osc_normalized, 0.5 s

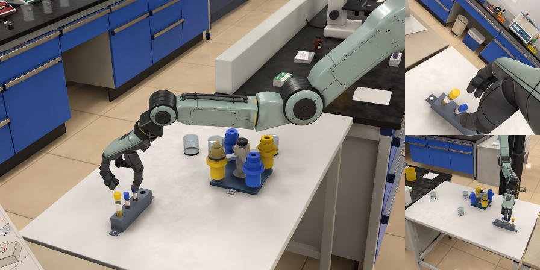R 573 580 948, 0 -1 -100, 87 50 0, 44, tips 19 24 148, 31 88 150, 8 88 150, -13 48 79. Base. Camera -545 1249 1755, 68 -58 -46, -66 -75 -3

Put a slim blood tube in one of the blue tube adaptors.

[-0.006, -0.006, -0.059, 0.000, 0.000, 0.000, 0.38, -0.001, 0.025, 0.000, 0.004, -0.033, 0.004, 0.002, -0.035, -0.001, 0.000, 0.000, 0.000, 0.000, 0.000, 0.000]
